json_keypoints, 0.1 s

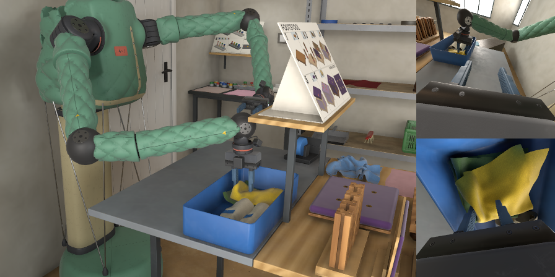R 842 -265 850, 6 0 -100, 100 0 6, 44. L 692 102 1021, 0 -99 -15, -100 0 0, 60. Base. Camera 1311 -1423 1385, -44 85 -28, 88 47 2
{"right": {"points": [834.5, -265.3, 970.2, 810.4, -265.4, 848.4, 874.0, -265.4, 852.5]}, "left": {"points": [693.0, 220.2, 1039.2, 652.5, 101.8, 1020.8, 732.3, 101.5, 1020.6]}, "base": [0.0, 0.0, 0.000]}

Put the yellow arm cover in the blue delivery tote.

{"right": {"points": [838.6, -265.3, 965.6, 815.0, -265.4, 843.7, 878.6, -265.4, 848.0]}, "left": {"points": [693.1, 220.2, 1039.1, 652.7, 101.8, 1020.7, 732.4, 101.4, 1020.6]}}
